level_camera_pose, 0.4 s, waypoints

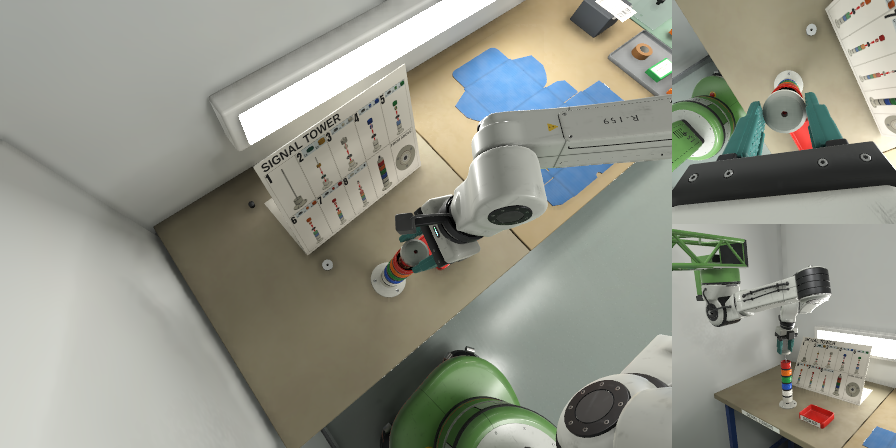R 154 570 151, -25 97 -8, -33 0 94, 48. Base. Camera 860, 2 94 33, 100 -2 0
R538642288475597492467500594048 B500500500

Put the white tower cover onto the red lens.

R538648288475597492467500594043
